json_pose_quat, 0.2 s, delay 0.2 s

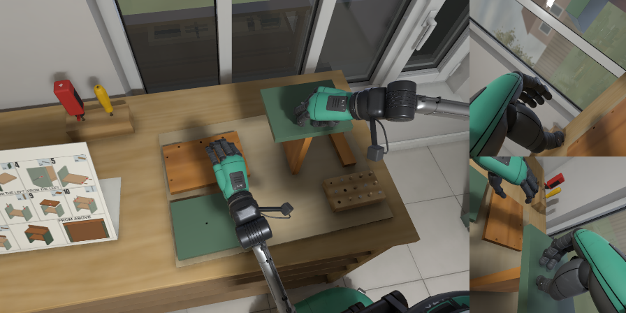R 559 -3 249, 38 -5 -92, 53 83 18, 16, tips 15 31 124, 23 62 125, 7 63 125, -9 40 66, -21 39 59. L 590 215 163, 78 13 -62, -63 23 -74, 54, tips 15 -12 124, 21 -81 126, 3 -81 125, -12 -82 122, -27 -84 109. Base. Camera 206 350 880, 46 -20 -87, -39 -92 1
{"right": {"position": [0.559, -0.003, 0.249], "rotation": [0.192, 0.289, 0.937, 0.034], "gripper": 0.016, "thumb": [0.015, 0.031, 0.124], "index": [0.023, 0.062, 0.125], "middle": [0.007, 0.063, 0.125], "ring": [-0.009, 0.040, 0.066], "little": [-0.021, 0.039, 0.059]}, "left": {"position": [0.590, 0.215, 0.163], "rotation": [0.377, -0.578, 0.689, -0.223], "gripper": 0.054, "thumb": [0.015, -0.012, 0.124], "index": [0.021, -0.081, 0.126], "middle": [0.003, -0.081, 0.125], "ring": [-0.012, -0.082, 0.122], "little": [-0.027, -0.084, 0.109]}, "base": [0.000, 0.000, 0.000]}

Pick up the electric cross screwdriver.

{"right": {"position": [0.559, -0.003, 0.240], "rotation": [0.187, 0.290, 0.938, 0.034], "gripper": 0.023, "thumb": [0.025, 0.024, 0.126], "little": [-0.022, 0.039, 0.059]}, "left": {"position": [0.618, 0.260, 0.177], "rotation": [0.297, -0.697, 0.576, -0.308], "thumb": [0.015, -0.013, 0.124]}}
